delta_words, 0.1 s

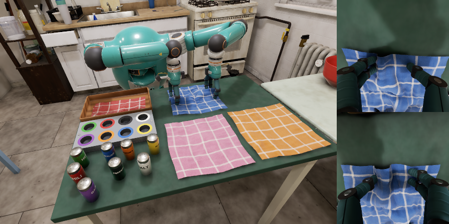R 3 463 701, -1 100 0, -18 -1 98, 63, tips 0 -40 146, 12 41 146, -12 39 146. L 186 463 737, 0 100 0, 18 0 -98, 64, tips 0 39 146, 12 -43 147, -12 -41 146. Base. Camera 480, -4 61 79, 100 6 0

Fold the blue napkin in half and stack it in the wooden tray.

R down 3 near 2 tipaway 0 close 54t500530491i500471494m500470493 L right 1 down 2 near 2 tipnear 1 close 6t500496500i500503500m500504500 B500500500
